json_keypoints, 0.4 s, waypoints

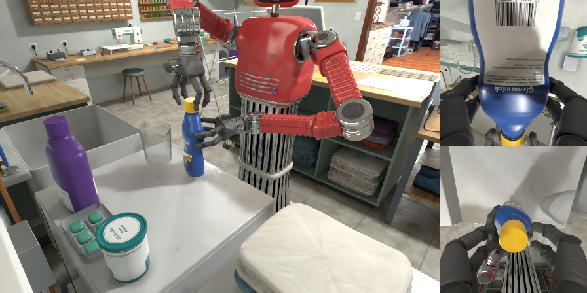R 545 70 282, 0 0 -100, 7 -100 0, 61, tips 18 -39 146, 18 38 146, -18 39 146, -18 -38 146. L 544 70 171, 91 -42 -1, 42 91 0, 102, tips 19 60 147, 18 -59 147, -18 -59 147, -18 59 147. Camera 1073 732 582, -62 -62 -48, -71 71 0
{"right": {"points": [545.4, 70.4, 402.5, 542.4, 110.7, 282.5, 548.1, 30.1, 282.5], "thumb": [18.4, -38.7, 146.3], "index": [18.4, 38.1, 146.1], "middle": [-18.4, 39.2, 146.2], "ring": [-18.4, -37.8, 146.2]}, "left": {"points": [435.1, 120.1, 172.4, 569.6, 125.0, 171.0, 518.2, 14.2, 171.3], "thumb": [18.7, 59.5, 147.2], "index": [18.4, -58.6, 146.9], "middle": [-18.4, -58.8, 147.0], "ring": [-18.4, 59.0, 147.1]}}

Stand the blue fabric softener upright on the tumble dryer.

{"right": {"points": [544.4, 69.8, 407.9, 541.4, 111.0, 288.0, 547.2, 28.7, 287.9], "thumb": [18.5, -38.6, 146.3], "index": [18.4, 39.3, 146.1], "middle": [-18.4, 39.9, 146.2], "ring": [-18.4, -38.7, 146.3]}, "left": {"points": [434.7, 120.1, 174.0, 566.1, 118.1, 172.9, 521.0, 21.0, 173.1], "thumb": [17.5, 23.4, 145.2], "index": [22.4, -3.7, 138.9], "middle": [-14.4, -5.8, 140.0], "ring": [-14.4, 4.0, 139.1]}}
